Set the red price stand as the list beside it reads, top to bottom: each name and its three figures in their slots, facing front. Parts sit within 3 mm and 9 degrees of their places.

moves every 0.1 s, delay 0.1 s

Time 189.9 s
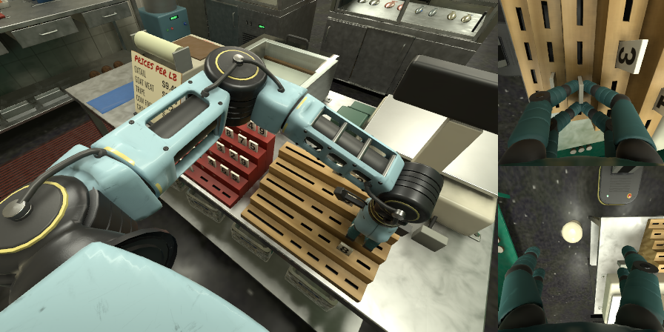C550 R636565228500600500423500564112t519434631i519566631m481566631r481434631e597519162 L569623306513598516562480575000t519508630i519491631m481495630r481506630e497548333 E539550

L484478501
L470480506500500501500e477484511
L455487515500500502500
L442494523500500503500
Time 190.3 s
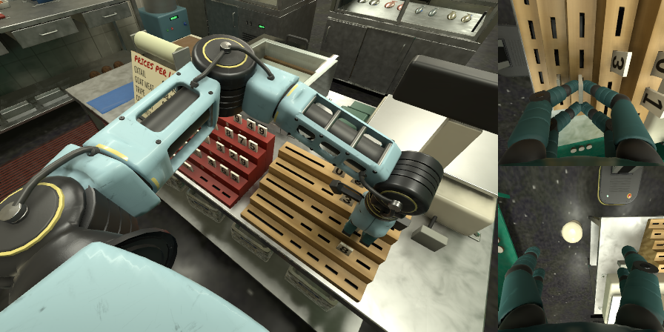C550 R636565228500600500423500564112t519434631i519566631m481566631r481434631e597519162 L563616307513598516563479575000t519508630i519491631m481495630r481506630e493544335 E539550

L435500530500499504500
L431504533500499504500
L431506534500499504500
L430508533500500504500
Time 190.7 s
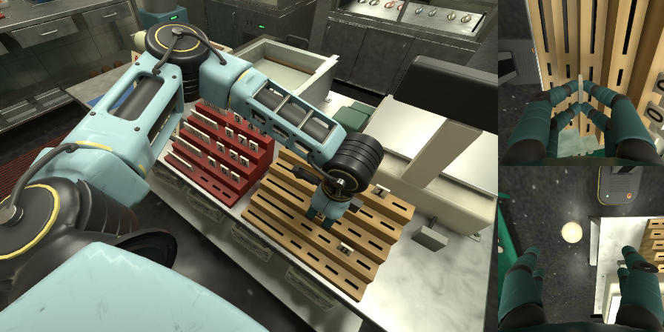C550 R636565228500600500423500564112t519434631i519566631m481566631r481434631e598519162 L544616317510598517563481576000t519508630i519491631m481495630r481506630e476542341 E539550

L431508533500500504500e429503501
L430508533500500505500
L430507534500499505500
L430508534500499505500
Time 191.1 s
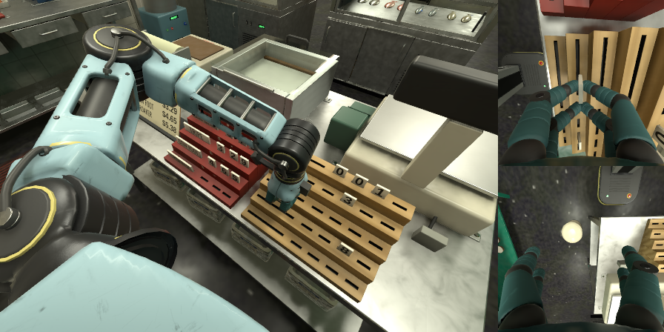C550 R636565228500600500423500564112t519434631i519566631m481566631r481434631e598519162 L523619328506598517563483575000t519507630i519491631m481495630r481506630e453543343 E539550

L431508534500499504500
L431508533500500504500
L431508533500500504500
L430508533500500505500
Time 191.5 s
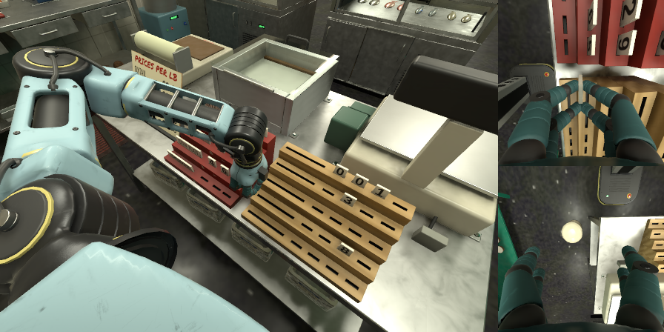C550 R636565228500600500423500564112t519434631i519566631m481566631r481434631e598519162 L502621339503599516564486576000t519507630i519491631m481495630r481506630e429548336 E539550

L431510534501499505500
L433514534501499505500
L440520533
L450525530500500504500t500489495
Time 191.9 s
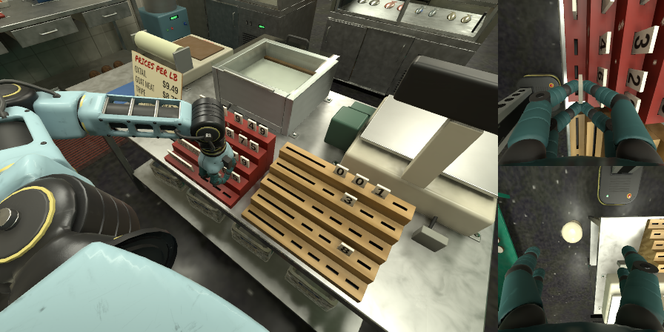C550 R636565228500600500423500564112t519434631i519566631m481566631r481434631e598519162 L482624350499599517564488576000t519507630i519491631m481495630r481506630e411554323 E539550

L466526523
L480523515501500503500
L491516508
hold
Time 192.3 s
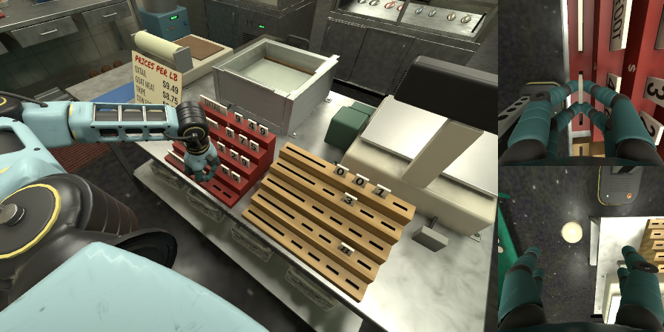C550 R636565228500600500423500564112t519434631i519566631m481566631r481434631e598519162 L471632358496599517564490576000t519508630i519491631m481495630r481506630e407556318 E539550

hold
hold
hold
hold
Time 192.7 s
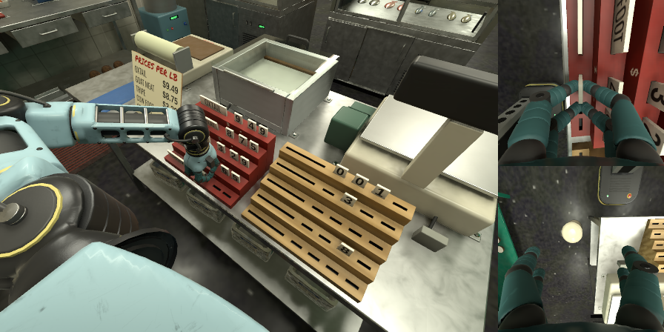C550 R636565228500600500423500564112t519434631i519566631m481566631r481434631e598519162 L471634358495598517564490576000t519508630i519491631m481495630r481506630e407555319 E539550

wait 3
L500500499
hold
hold
L500499499
hold
hold
L500500499499500500500
L500502500498500501500
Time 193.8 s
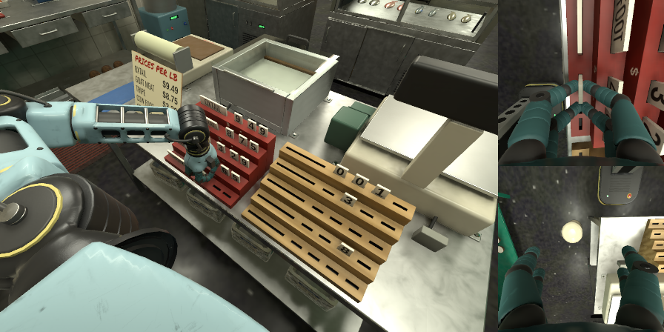C550 R636565228500600500423500564112t519434631i519566631m481566631r481434631e598519162 L471634358495598517564490576000t519508630i519491631m481495630r481506630e407555319 E539550

L500504500
L501505499
L501506499498500499500
L499506500496500496500
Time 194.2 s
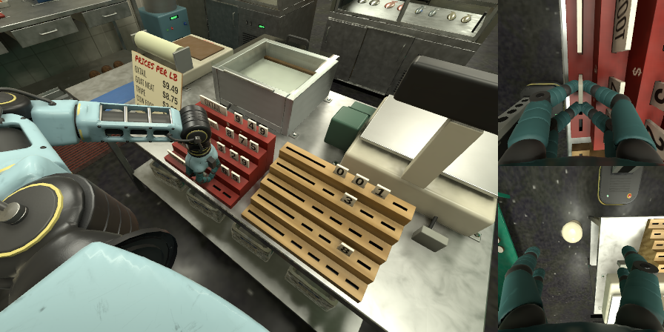C550 R636565228500600500423500564112t519434631i519566631m481566631r481434631e598519162 L471635358494599515564492576000t519508630i519491631m481495630r481506630e409555320 E539550

L497506501494500493500i500521489
L496505502494500491500
L496505502494500492500
L498503501496500494500
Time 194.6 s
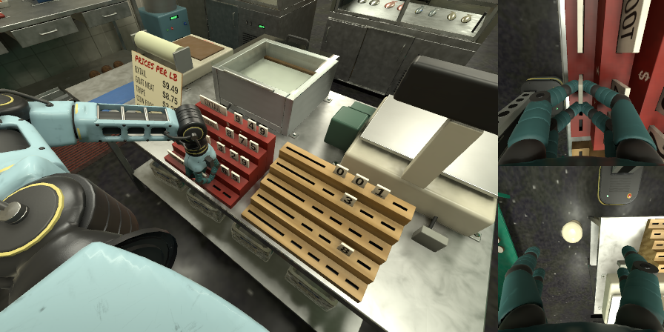C550 R636565228500600500423500564112t519434631i519566631m481566631r481434631e598519162 L471637359502600509564492577000t519508630i519491631m481495630r481506630e407555319 E539550

hold
hold
hold
hold
Lt500493497i500514493m500512494r500489494
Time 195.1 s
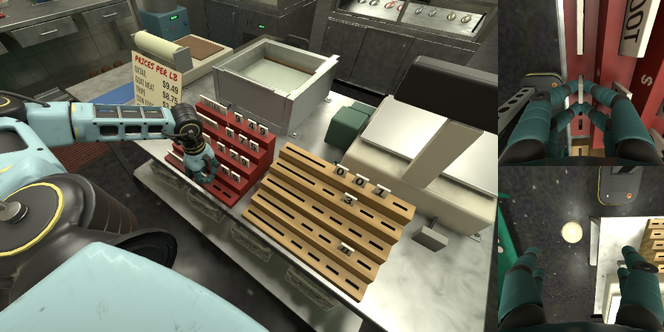C550 R636565228500600500423500564112t519434631i519566631m481566631r481434631e598519162 L471638359505600507563492577000t519508630i519491631m481495630r481506630e407556318 E539550

L499499499501500499500t500498500i500503499m500503499r500497499
L498498499504501497500t500502500i500498500m500498500r500501500
L498495498506501496500t500503500i500496500m500496500r500503500
L498490497505500496500t500507500i500494500m500491500r500507500
L499484496t500508500i500494499m500492500r500507500
